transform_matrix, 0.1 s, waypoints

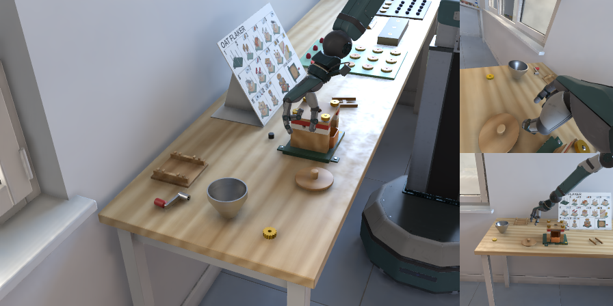R 718 -334 139, 31 21 -93, 56 -83 0, 27, tips 15 18 125, 15 76 125, 7 43 74. Base. Camera 1856 76 849, -73 -41 -54, -46 89 -5
matrix: 0.766 0.562 0.312 0.718 0.522 -0.827 0.210 -0.334 0.376 0.002 -0.927 0.139; gripper: 0.027; thumb: 0.015 0.018 0.125; index: 0.015 0.076 0.125; middle: 0.007 0.043 0.074
base: 0.000 0.000 0.000

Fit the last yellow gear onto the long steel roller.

matrix: 0.766 0.560 0.316 0.718 0.519 -0.828 0.211 -0.334 0.379 0.002 -0.925 0.138; thumb: 0.015 0.017 0.125
base: 0.045 0.000 0.004
